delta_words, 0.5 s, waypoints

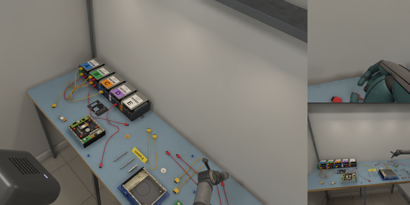R 441 1103 594, 4 86 50, 100 -3 -2, 9, tips 15 24 90, 15 55 92, 5 36 62. Base. Camera 1203, 7 72 70, 99 -10 0

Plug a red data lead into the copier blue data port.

R right 15 down 51 near 5 tipnear 1 ccw 3 tipright 1 close 1t500500501i500500501m499500501 B500500500
